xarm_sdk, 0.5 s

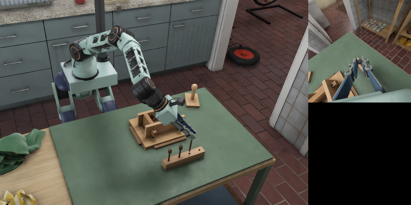R 764 227 164, 35 61 -71, 87 -49 0, 14. Base. Camera 1457 -332 1017, -68 37 -63, 44 90 6
arm.set_servo_cartesian([763.7, 227.1, 164.2, 179.8, -44.4, 60.5])
arm.set_gripper_position(89)
base.move(0.0, 0.0, 0.0)

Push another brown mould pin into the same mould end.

arm.set_servo_cartesian([672.5, 247.5, 213.3, 179.8, -44.3, 60.6])
arm.set_gripper_position(47)
base.move(-0.1, 0.1, 0.0)
